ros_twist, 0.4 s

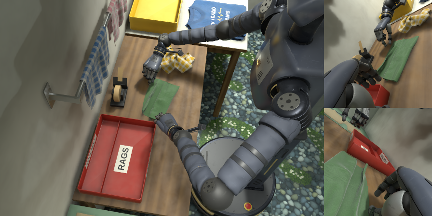R 543 -217 822, 16 44 -88, 30 83 47, 10, tips 15 29 124, 15 64 125, 6 44 74, -10 40 66, -22 39 60. L 435 76 890, 12 -23 -96, -51 82 -26, 49, tips 15 -15 125, 21 -79 125, 4 -79 125, -13 -80 122, -28 -81 109. Base. Camera 427 765 2099, 3 -54 -84, -99 -10 3

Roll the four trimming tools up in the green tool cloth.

right_twist: {linear: {x: -0.005, y: 0.130, z: 0.006}, angular: {x: 0.00, y: 0.00, z: 0.00}}
right_gripper: {position: 0.010}
right_thumb: {thumb_x: 0.000, thumb_y: 0.000, thumb_z: 0.000}
right_index: {index_x: 0.000, index_y: 0.000, index_z: 0.000}
right_middle: {middle_x: 0.000, middle_y: 0.000, middle_z: 0.000}
right_ring: {ring_x: 0.000, ring_y: 0.000, ring_z: 0.000}
right_little: {little_x: 0.000, little_y: 0.000, little_z: 0.000}
left_twist: {linear: {x: -0.010, y: -0.093, z: 0.003}, angular: {x: 0.17, y: 0.11, z: 0.53}}
left_gripper: {position: 0.065}
left_thumb: {thumb_x: 0.002, thumb_y: 0.017, thumb_z: 0.000}
left_index: {index_x: 0.000, index_y: -0.016, index_z: 0.000}
left_middle: {middle_x: 0.000, middle_y: -0.016, middle_z: 0.000}
left_ring: {ring_x: 0.000, ring_y: -0.016, ring_z: 0.000}
left_little: {little_x: 0.000, little_y: -0.016, little_z: -0.001}
cmd_vel: {linear: {x: 0.000, y: 0.000}, angular: {z: 0.000}}
